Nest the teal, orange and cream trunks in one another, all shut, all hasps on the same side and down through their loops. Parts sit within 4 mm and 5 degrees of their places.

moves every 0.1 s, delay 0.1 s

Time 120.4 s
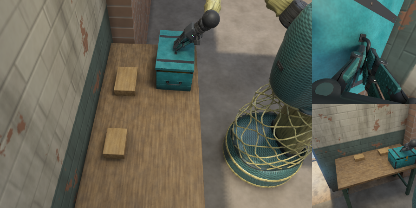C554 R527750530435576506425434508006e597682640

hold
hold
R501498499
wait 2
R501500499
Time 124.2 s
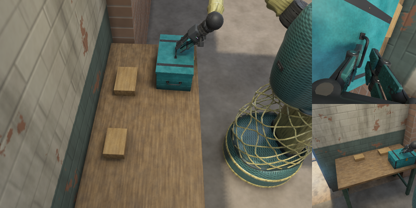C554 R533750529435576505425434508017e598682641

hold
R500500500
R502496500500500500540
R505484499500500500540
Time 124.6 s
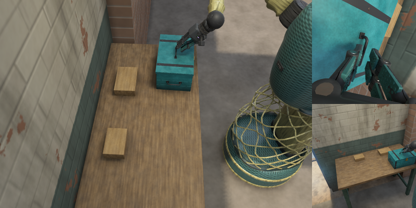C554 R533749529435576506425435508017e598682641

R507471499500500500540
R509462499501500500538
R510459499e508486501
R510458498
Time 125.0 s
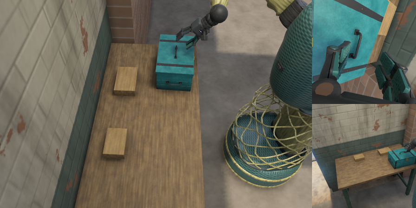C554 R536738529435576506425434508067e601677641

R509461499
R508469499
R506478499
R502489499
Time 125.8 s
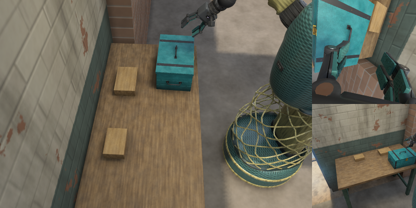C554 R540719529435576506425435508067e605670642

hold
hold
hold
hold
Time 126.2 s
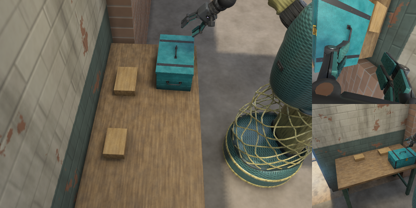C554 R540720529435576506425435508067e605670642

hold
hold
hold
hold
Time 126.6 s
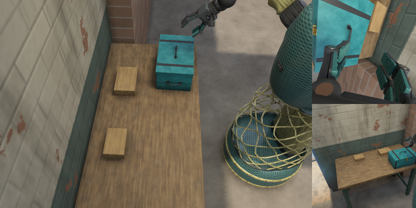C554 R540719529435576506425435508067e605670642

done
